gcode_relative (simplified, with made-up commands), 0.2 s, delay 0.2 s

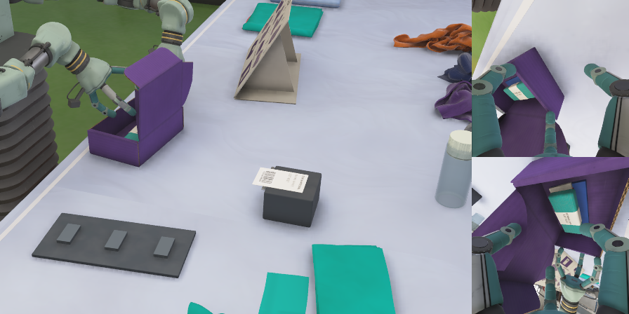R 518 -18 933, 58 35 -73, -59 80 -8, 99, tips 0 -58 146, 50 29 147, -50 29 147. L 531 175 869, -4 -42 -91, 9 90 -42, 114, tips 0 65 147, 56 -33 146, -56 -32 147. Base. Camera 1204 -1349 1656, -24 82 -51, 95 30 3

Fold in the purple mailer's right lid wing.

T1 G91 G1 X11.8 Y2.3 Z-6.0 A-5.5 B-1.5 C0.0 S98.2
T2 G91 G1 X-0.1 Y0.4 Z-0.1 A0.0 B0.0 C0.0 S99.0
